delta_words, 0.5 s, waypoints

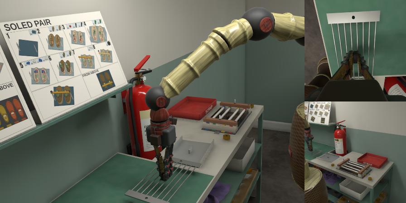R -10 577 914, 0 100 1, -85 0 53, 13. Base. Camera 645, -3 32 95, 100 9 0

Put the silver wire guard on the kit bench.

R left 17 down 40 near 26 tipleft 1 close 13 B500500500
